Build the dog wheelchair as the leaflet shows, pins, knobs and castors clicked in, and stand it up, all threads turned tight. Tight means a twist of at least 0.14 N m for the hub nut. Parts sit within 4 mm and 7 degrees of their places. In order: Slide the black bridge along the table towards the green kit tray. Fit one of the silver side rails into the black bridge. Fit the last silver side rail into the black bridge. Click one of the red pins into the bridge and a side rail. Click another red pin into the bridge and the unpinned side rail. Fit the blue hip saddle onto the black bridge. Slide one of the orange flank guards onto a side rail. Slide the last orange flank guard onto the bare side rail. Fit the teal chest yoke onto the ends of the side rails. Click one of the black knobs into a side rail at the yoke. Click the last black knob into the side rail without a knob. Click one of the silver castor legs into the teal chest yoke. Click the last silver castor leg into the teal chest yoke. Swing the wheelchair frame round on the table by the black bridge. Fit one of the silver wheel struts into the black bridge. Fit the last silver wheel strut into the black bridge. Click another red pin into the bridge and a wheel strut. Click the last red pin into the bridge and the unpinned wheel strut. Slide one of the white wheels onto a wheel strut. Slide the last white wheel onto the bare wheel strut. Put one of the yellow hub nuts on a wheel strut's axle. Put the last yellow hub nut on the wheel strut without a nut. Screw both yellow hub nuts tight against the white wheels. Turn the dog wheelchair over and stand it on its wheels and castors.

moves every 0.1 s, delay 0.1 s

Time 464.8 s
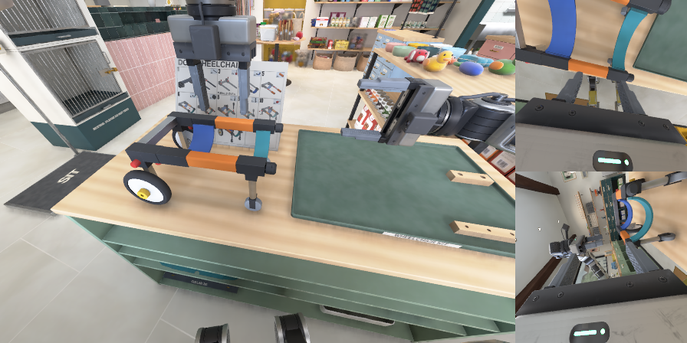C543 R545536335402501518501600500085e628534258 L485535330499600500598501482064e428497291 E493543

hold
hold
hold
hold
hold
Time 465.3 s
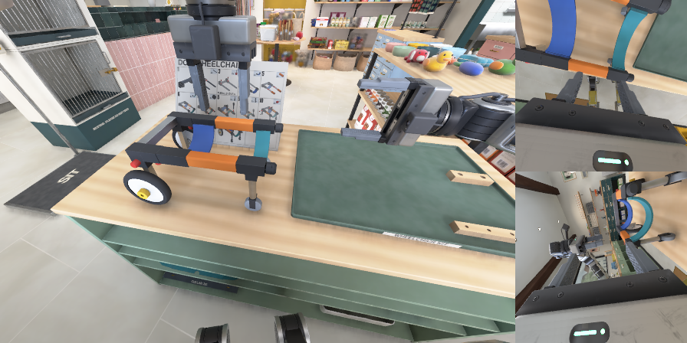C543 R545536335402501518501600500085e628534258 L485535330499600500598501482064e428497291 E493543

done
